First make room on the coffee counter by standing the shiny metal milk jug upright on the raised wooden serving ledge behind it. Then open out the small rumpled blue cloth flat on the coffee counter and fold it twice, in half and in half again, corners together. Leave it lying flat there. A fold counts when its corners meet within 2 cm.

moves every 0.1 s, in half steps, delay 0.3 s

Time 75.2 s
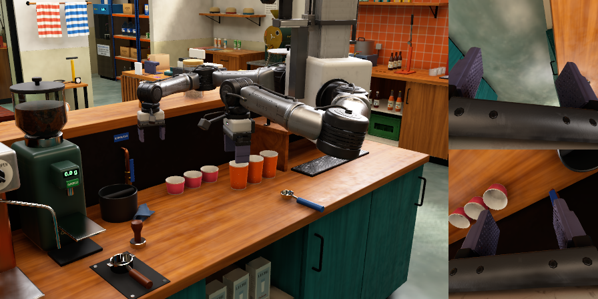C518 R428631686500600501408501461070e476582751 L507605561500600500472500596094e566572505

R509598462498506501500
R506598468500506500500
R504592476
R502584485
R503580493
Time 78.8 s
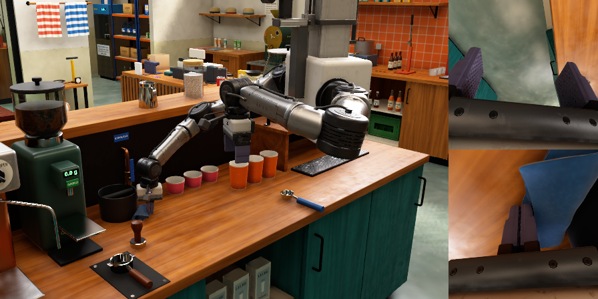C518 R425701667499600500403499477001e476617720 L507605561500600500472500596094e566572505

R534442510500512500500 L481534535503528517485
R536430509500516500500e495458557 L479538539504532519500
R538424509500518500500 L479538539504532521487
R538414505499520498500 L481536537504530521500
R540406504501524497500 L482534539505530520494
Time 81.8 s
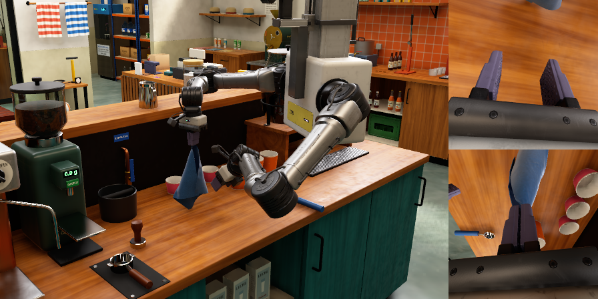C518 R469631671501600500417500556001e477586752 L494662645452574547570500572050e533627544

hold
hold
hold
hold
hold
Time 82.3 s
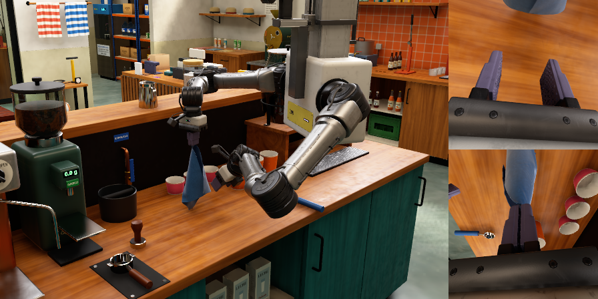C518 R469631671501600500417500556001e477586753 L494662645452574547570500572050e533627544

hold
hold
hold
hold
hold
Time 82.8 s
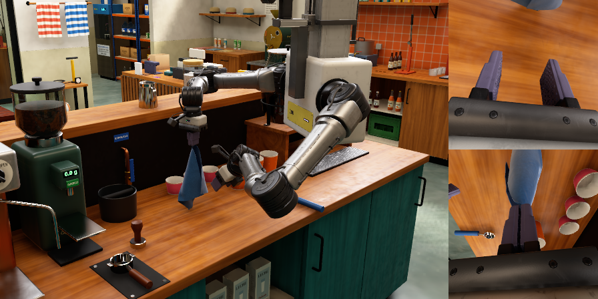C518 R469631671501600500417500556001e477586753 L494662645452574547570500572050e533627544

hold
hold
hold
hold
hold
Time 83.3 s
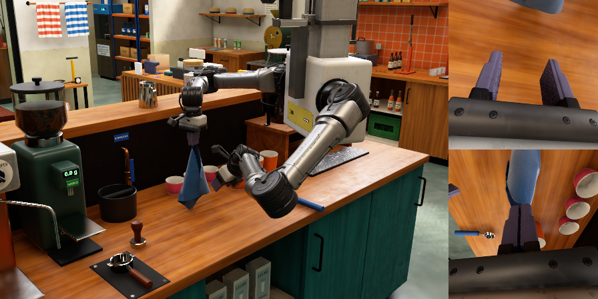C518 R469631671501600500417500556001e477586753 L494662645452574547570500572050e533627543

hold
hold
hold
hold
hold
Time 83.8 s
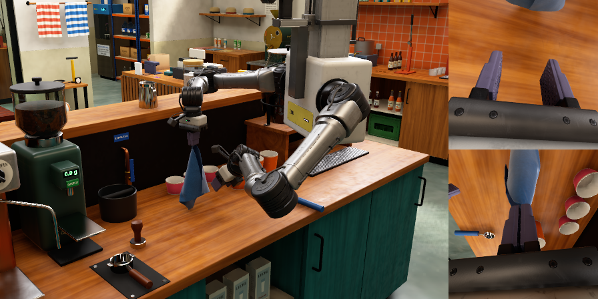C518 R469631671501600500417500556001e477586753 L494662645452574547570500572050e533627543

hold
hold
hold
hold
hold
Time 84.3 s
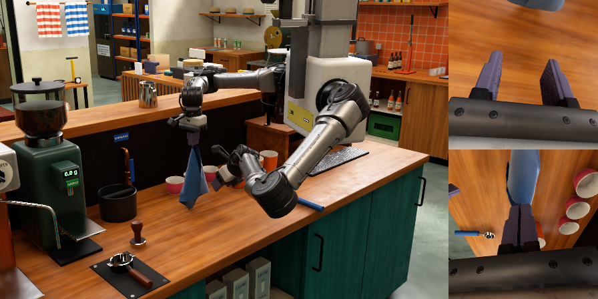C518 R469631671501600500417500556001e477586753 L494662645452574547570500572050e533627543

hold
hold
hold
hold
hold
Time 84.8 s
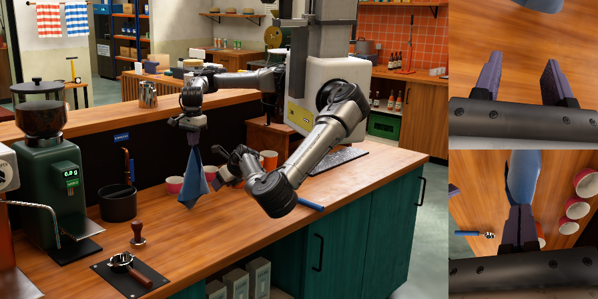C518 R469631671501600500417500556001e477586753 L494662645452574547570500572050e533627544

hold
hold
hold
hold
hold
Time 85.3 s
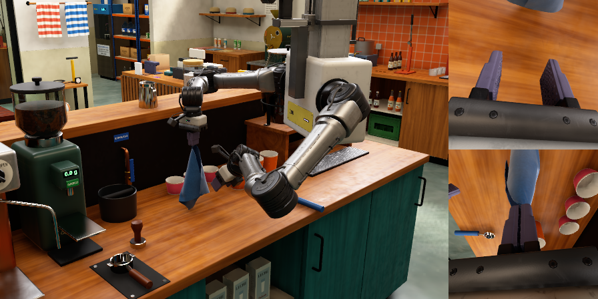C518 R469631671501600500417500556001e477586753 L494662645452574547570500572050e533627544

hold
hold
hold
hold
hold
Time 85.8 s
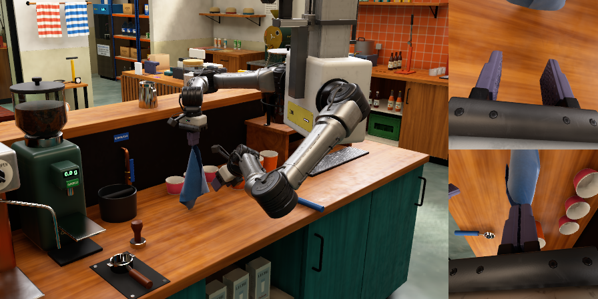C518 R469631671501600500417500556001e477586753 L494662645452574547570500572050e533627543

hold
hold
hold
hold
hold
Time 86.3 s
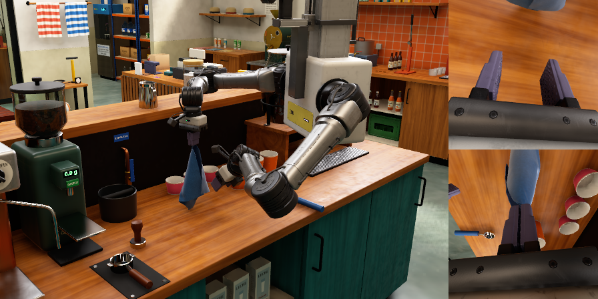C518 R469631671501600500417500556001e477586753 L494662645452574547570500572050e533627543

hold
R500500500500492500500 L496506509507502503500
R500500500500482500500 L491514520516506507496
R500500500500472500500 L485524530523510512500
R500500500500466500500 L481526535529512513494
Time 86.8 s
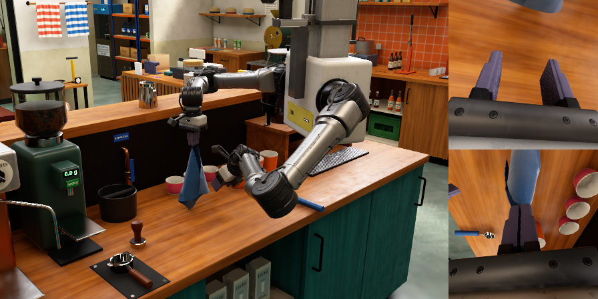C518 R469631671501600500417500556001e477586753 L494662645452574547570500572050e533627543

R500500500500464500500 L481528537532512514500
R500500500500462500500 L481528537533512515497
R500500500500462500500 L482528539533512515500
R500500500500462500500 L482528536533512515500
R500500500500462500500 L487522529526510512500
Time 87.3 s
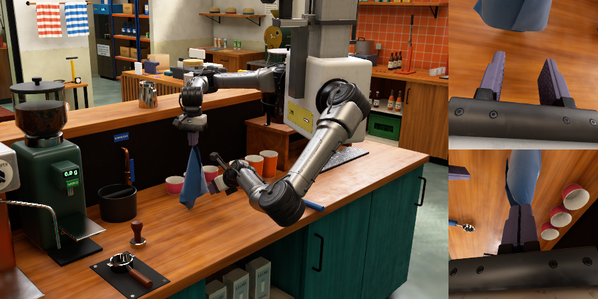C518 R469631671501600500404500529001e477586753 L490669654451555568577491563041e539634546

R500500500500464500500 L491516520520508509500
R500498500500462500500 L495508510
R500498500500462500500 L498504504
R500500500500462500500
R500502500500464500500e499494498
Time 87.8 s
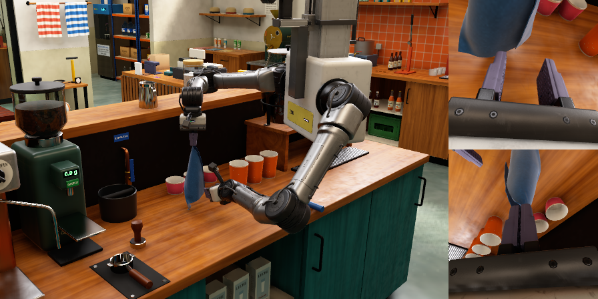C518 R469631671500600501400500498001e477586752 L486674662453532582583486553041e544643552

R500500500500470500500
R500500500500478500500
R500500500500488500500
hold
hold
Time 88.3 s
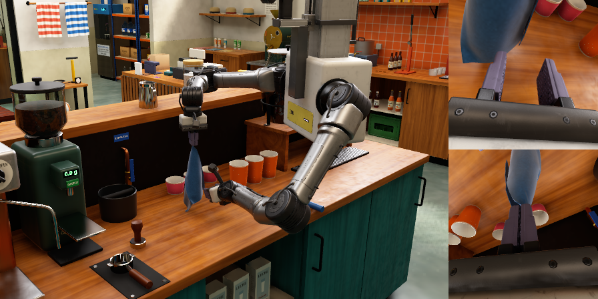C518 R469631671500600501407500463001e477585752 L486675662453531582584486553041e544644553

hold
hold
L496500512501502502497
L492502526501504502495
L486504539501504502500
L480508545500504500500
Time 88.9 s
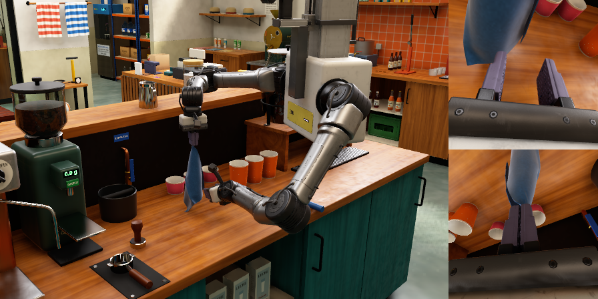C518 R469631671500600501408500460001e477585752 L486675662453531582584486553041e544644553

L480512547500504500500
L479514543
L483512534
L487510524
L493506511
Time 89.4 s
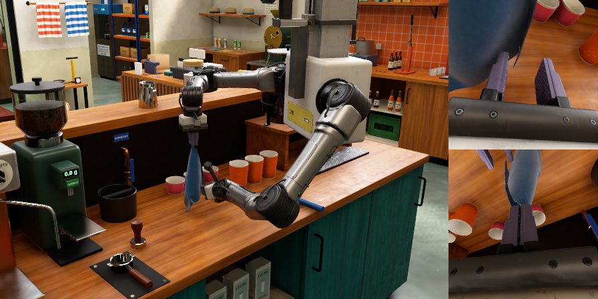C518 R469631671500600501408500460001e477585752 L482676672456530584586486550036e538644562

L498502504
hold
L500500500500500500464
hold
hold
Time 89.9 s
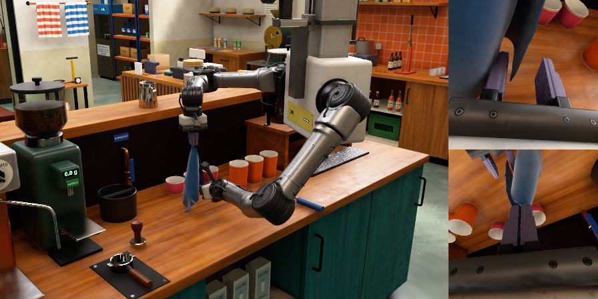C518 R469631671500600501408500460001e477585752 L479679678456530584586486550036e535645568

hold
hold
hold
hold
hold
